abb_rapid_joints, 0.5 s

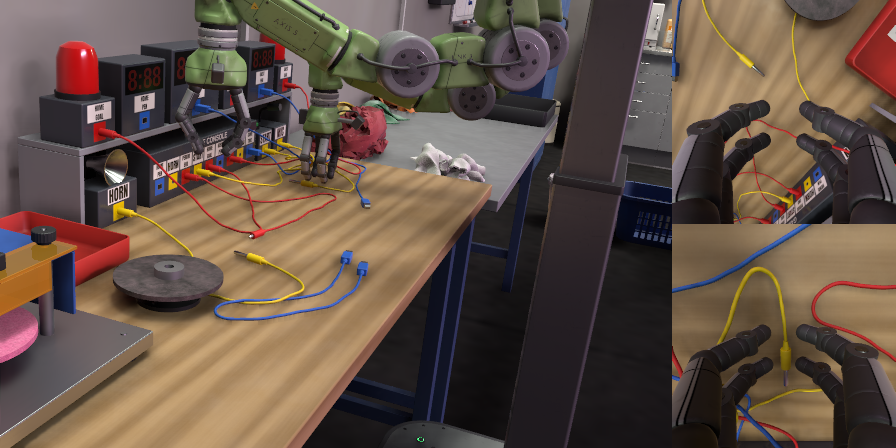R joints -22 -16 51 72 128 137 57, 433 -54 34, -2 0 -100, -4 100 0, 23, tips 19 -19 147, 18 20 147, -18 19 146, -18 -20 147. L joints 30 -18 88 47 111 158 -69, 438 399 180, 0 0 -100, 87 50 0, 27, tips 19 22 147, 18 -21 146, -18 -21 146, -18 21 146. Torso joints 765. Base. Camera -148 1423 461, 32 -89 -32, -93 -37 9
T_ROB_R: MoveAbsJ [-21.7,-15.8,51.0,71.5,128.4,137.5,57.3], vmax, fine, tool0;
T_ROB_R: g_MoveTo 23.1;
T_ROB_R: Set_thumb [18.8,-19.4,146.8];
T_ROB_R: Set_index [18.4,19.7,146.7];
T_ROB_R: Set_middle [-18.4,19.2,146.5];
T_ROB_R: Set_ring [-18.4,-19.5,146.8];
T_ROB_L: MoveAbsJ [29.5,-17.7,87.7,46.9,111.2,158.3,-68.6], vmax, fine, tool0;
T_ROB_L: g_MoveTo 27.0;
T_ROB_L: Set_thumb [18.8,21.7,146.6];
T_ROB_L: Set_index [18.4,-21.3,146.5];
T_ROB_L: Set_middle [-18.4,-21.2,146.3];
T_ROB_L: Set_ring [-18.4,21.3,146.4];
Set_torso [764.5];
Set_base [0.0,0.0,0.0];

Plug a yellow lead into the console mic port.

T_ROB_R: MoveAbsJ [-22.0,-14.1,45.9,71.9,132.1,132.1,62.1], vmax, fine, tool0;
T_ROB_R: g_MoveTo 5.7;
T_ROB_R: Set_thumb [18.8,-10.2,145.8];
T_ROB_R: Set_index [18.4,10.0,145.8];
T_ROB_R: Set_middle [-18.4,10.2,145.5];
T_ROB_R: Set_ring [-18.4,-9.6,145.8];
T_ROB_L: MoveAbsJ [29.5,-17.5,87.5,46.8,111.2,158.3,-68.5], vmax, fine, tool0;
T_ROB_L: g_MoveTo 27.3;
T_ROB_L: Set_thumb [18.8,21.8,146.3];
T_ROB_L: Set_index [18.4,-22.0,146.8];
T_ROB_L: Set_middle [-18.4,-21.4,146.4];
T_ROB_L: Set_ring [-18.4,21.5,146.4];
Set_base [0.2,0.0,0.0];
